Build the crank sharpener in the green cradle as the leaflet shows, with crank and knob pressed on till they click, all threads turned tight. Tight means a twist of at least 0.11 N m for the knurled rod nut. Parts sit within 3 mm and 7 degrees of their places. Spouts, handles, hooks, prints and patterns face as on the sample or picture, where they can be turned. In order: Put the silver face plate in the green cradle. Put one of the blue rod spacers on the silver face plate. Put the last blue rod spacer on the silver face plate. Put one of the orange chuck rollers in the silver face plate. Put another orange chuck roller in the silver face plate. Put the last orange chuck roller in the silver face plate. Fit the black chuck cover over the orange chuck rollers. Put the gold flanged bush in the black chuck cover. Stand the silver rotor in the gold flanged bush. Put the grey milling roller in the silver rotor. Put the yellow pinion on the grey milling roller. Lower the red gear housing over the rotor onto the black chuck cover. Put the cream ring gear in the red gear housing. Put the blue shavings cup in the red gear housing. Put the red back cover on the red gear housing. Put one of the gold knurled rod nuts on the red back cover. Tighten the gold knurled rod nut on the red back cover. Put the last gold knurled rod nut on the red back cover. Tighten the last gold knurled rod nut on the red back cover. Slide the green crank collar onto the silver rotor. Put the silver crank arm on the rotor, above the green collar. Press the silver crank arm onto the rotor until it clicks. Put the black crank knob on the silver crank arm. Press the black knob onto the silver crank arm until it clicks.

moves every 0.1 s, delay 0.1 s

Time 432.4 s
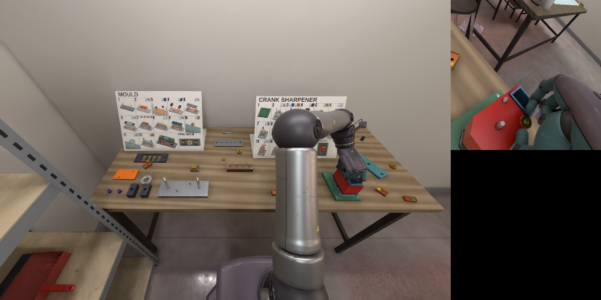C545 R619636347508600498544494411015t517526607i518566608m507544565r491541558l478541553e537557321 E500545

R501500499493423502500m499500506l500500503
R500501500493422502500m499500505r500500502l500500503
R500502500494423502500m500500504r500500502l500500502
R499502500495429502500m500500502r500500502
R499502499496436502500r500500502
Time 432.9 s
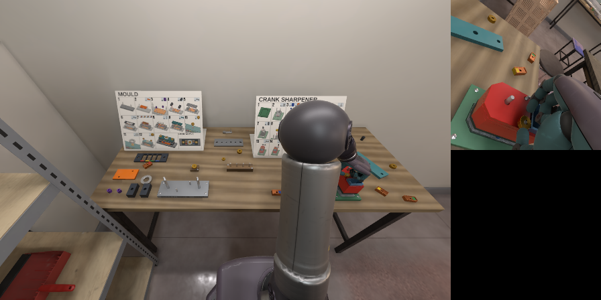C545 R619636347507600496599492492013t517527607i517567608m506544573r490540564l478540558e532541299 E500545

R500501499496446501500l501500501
R501499499498463500500r500500501
hold
Rl500499501
hold
